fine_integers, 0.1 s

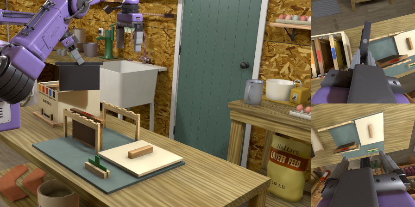R 583 -70 1302, 0 0 -100, 0 -100 0, 94. L 609 323 1189, 50 -21 -84, -38 -92 0, 20. Base. Camera -266 -1157 1464, 65 71 -26, 74 -67 5
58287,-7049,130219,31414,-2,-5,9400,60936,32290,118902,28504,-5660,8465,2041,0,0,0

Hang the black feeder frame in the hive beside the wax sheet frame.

58271,-7095,130222,31414,0,-9,9400,63435,38641,118879,29500,-2570,8765,20,4,-1,0
